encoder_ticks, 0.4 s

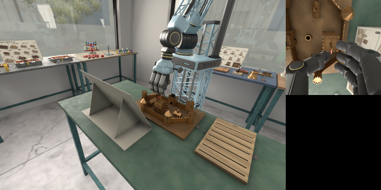R joints -69 32 -43 129 47 26 -26, 514 280 165, 14 4 -99, 95 27 14, 14, tips 0 -20 176, 30 14 177, 0 17 178, -30 14 177. Torso joints 609. Base. Camera 948 794 483, -46 -75 -47, -86 51 3
1265,2408,1564,3511,2583,2344,1751,14,0,-20,176,30,14,177,0,17,178,-30,14,177,609,0,0,2048

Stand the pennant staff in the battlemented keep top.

1172,2361,1453,3494,2485,2420,1837,13,0,-19,175,30,17,178,0,18,179,-30,17,178,608,0,0,2048
